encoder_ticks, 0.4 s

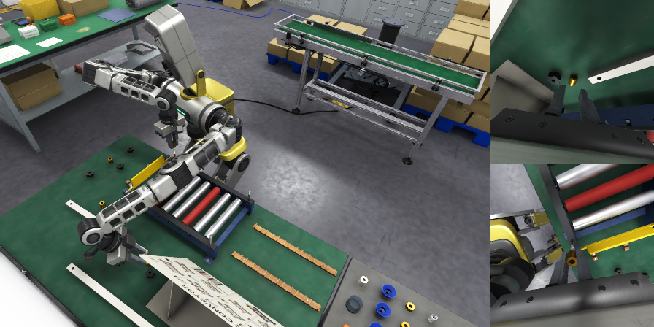R joints 119 3 -85 120 -61 81 24, 198 48 171, 0 0 -100, 100 4 0, 16. L joints 93 13 -118 24 -77 108 -29, 545 308 58, -41 29 -87, -58 -81 0, 27. Torso joints 291. Base. Camera 698 854 997, -54 -45 -71, -68 73 5
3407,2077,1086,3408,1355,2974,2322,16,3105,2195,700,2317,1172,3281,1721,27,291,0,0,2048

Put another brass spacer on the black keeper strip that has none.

3391,2074,1062,3423,1328,2951,2332,0,3083,2252,703,2425,1169,3222,1779,0,292,0,0,2048
